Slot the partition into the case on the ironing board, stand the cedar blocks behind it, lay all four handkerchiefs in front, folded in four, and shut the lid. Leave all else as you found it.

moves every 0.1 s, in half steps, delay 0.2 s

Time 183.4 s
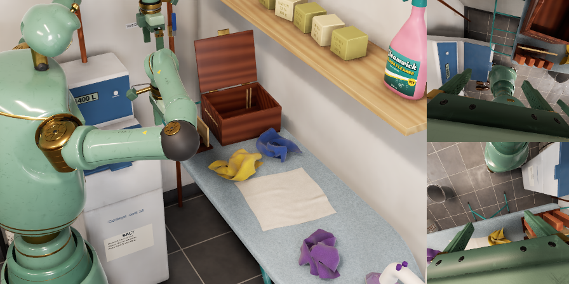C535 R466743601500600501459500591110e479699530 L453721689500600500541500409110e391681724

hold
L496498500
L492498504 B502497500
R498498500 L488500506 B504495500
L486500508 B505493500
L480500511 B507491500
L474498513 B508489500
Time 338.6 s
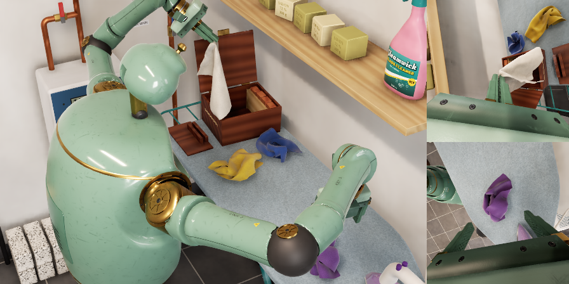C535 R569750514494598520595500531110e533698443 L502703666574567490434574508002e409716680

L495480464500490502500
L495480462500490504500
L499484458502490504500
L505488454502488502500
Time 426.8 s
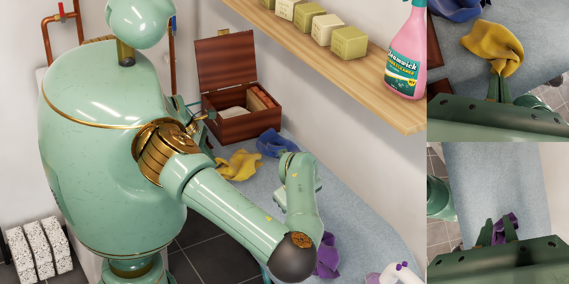C535 R551756538509589544584469544026e533702442 L500779613551586492484500401002e414736661

R496494502508500512500 L518464486504516518500
R498494502510500514500 L522462481506518518500
R498492502512500514504 L523460479508522518500
R496490502512500514500 L525456479508524518500
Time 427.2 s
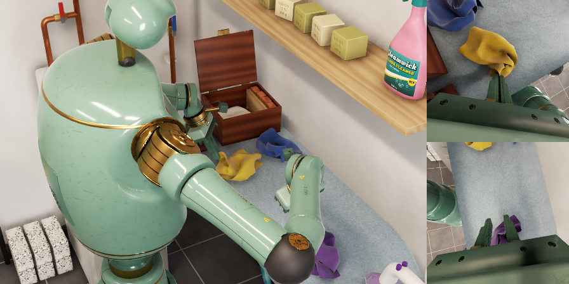C535 R551755538502587549587474542026e532702441 L502772612539592490475501403002e426736662

R496492502512502516503 L525454477507524520500
R496492502512502516500 L527452475507524520500
R496490502512500516500 L527448475509526520500e602452493
R494492506514498518500 L525444475508528516500e592448490
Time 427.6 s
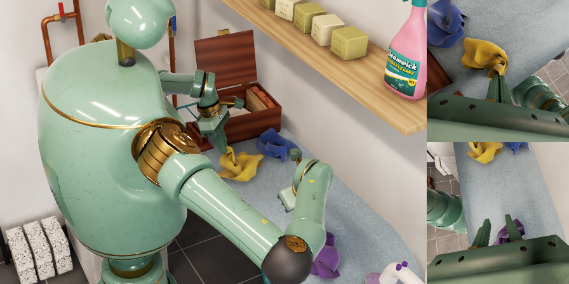C535 R550754539493582557590480540032e530701439 L508763607525596491459502409002e447733662

R494494510516500518500 L523442473506528512500
R492496514518500516500 L523442471506528510500
R488496518518498514503 L523442471506530508500
R491498520516496512500 L523442473506530508500
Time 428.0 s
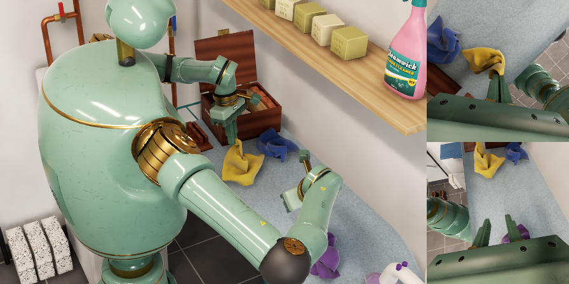C535 R549752540483574565592487538032e529702439 L514751602512599493442501419002e467722661

R491498520516498512504 L523442475506528508500
R490498518516498514500 L523444475504526506500e549448475
R490498518516498514500 L521446475504524506500e541444477
R490498516516498512500 L517448480504520504500e534434483
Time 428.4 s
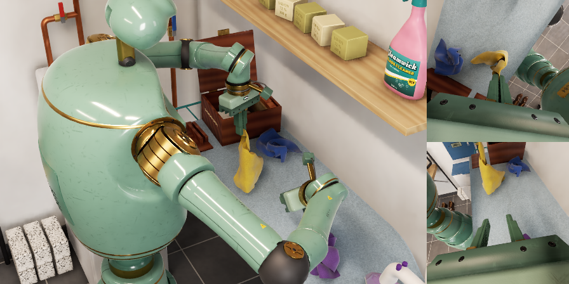C535 R547752544476564573592491538036e529705440 L519738596505600496426501433002e481708657

R490496516516498510500 L514448484502516502500e526432487
R492498514514498510500 L512450486502514500500
R492498514512498510500 L512452486502512500500
R494498512512500510500 L510458486502512500500
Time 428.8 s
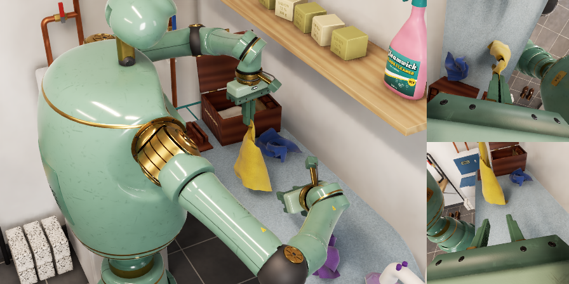C535 R546751547469552580592495539036e529709441 L523727592501600498417500445002e488694653

R494498512510500508500 L510460486500512500500e510452490
R494498512510498508500 L510462488500510500500
R492496510510498508503 L508464490500510500500
R494498510508498508500 L508466490502510500500
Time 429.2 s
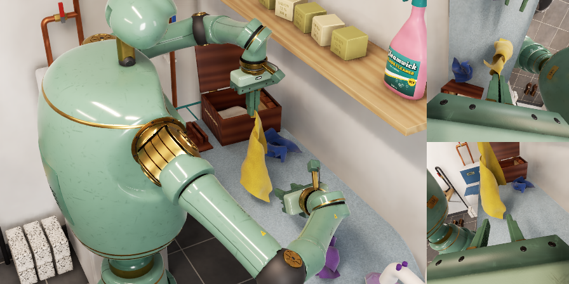C535 R545751550465543584592498539036e528713443 L526718589501600499412500453002e491684650

R496498508508500506500 L508468492502508500500
R496498506506500504500 L504480494
hold
hold
